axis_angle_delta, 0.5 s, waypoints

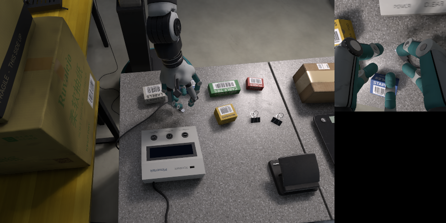R 80 -656 78, 23 -25 -94, -52 79 -33, 42, tips 0 -30 147, 28 -9 146, 17 23 146, -17 23 146, -28 -9 146. Camera 0 -1020 683, 3 47 -88, 100 -9 -1

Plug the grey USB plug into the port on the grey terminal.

position: 0.4 -0.4 -2.7; rotation: -0.60 -0.09 0.79 10.2; gripper: 4.6; thumb: 0.0 -0.1 0.0; index: 0.2 -0.1 0.1; middle: 0.1 0.2 0.1; ring: -0.1 0.2 0.1; little: -0.2 -0.1 0.1
